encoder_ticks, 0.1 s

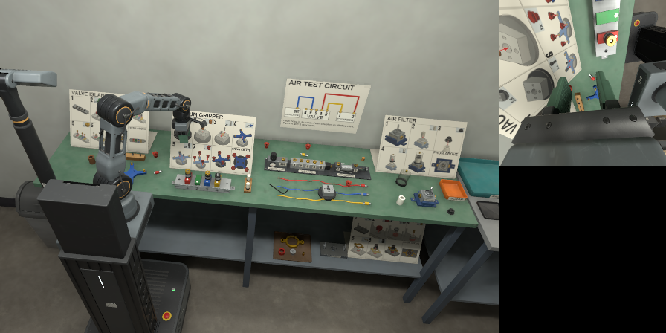R joints 32 9 109 -2 61 58, 401 -217 238, 0 -4 -100, -100 -2 0, 43. Torso joints 532. Base. Camera -922 -566 1323, 73 2 -68, 8 -100 5
2407,2150,3284,2022,2743,2711,43,532,0,0,2048

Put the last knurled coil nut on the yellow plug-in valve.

2319,2160,3273,2024,2741,2628,43,532,0,0,2048
